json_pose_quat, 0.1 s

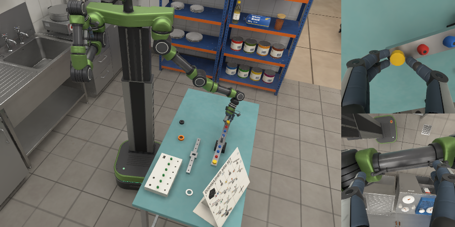R 253 -201 1659, 0 0 -100, 100 0 0, 126, tips 0 -75 146, 12 74 147, -12 74 147. L 93 755 950, 0 0 -100, 77 -63 0, 30, tips 0 24 145, 12 -24 146, -12 -23 146. Base. Camera 1689 402 2451, -73 -5 -68, -9 100 3
{"right": {"position": [0.253, -0.201, 1.659], "rotation": [0.000, -0.707, -0.707, 0.001], "gripper": 0.126, "thumb": [0.000, -0.075, 0.146], "index": [0.012, 0.074, 0.147], "middle": [-0.012, 0.074, 0.147]}, "left": {"position": [0.093, 0.755, 0.950], "rotation": [0.001, 0.904, 0.428, 0.000], "gripper": 0.030, "thumb": [0.000, 0.024, 0.145], "index": [0.012, -0.024, 0.146], "middle": [-0.012, -0.023, 0.146]}, "base": [0.000, 0.000, 0.000]}

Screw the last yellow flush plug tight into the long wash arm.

{"left": {"position": [0.094, 0.755, 0.950], "rotation": [0.002, 0.897, 0.442, 0.000], "gripper": 0.033, "thumb": [0.000, 0.025, 0.145], "index": [0.012, -0.025, 0.146], "middle": [-0.012, -0.024, 0.146]}}
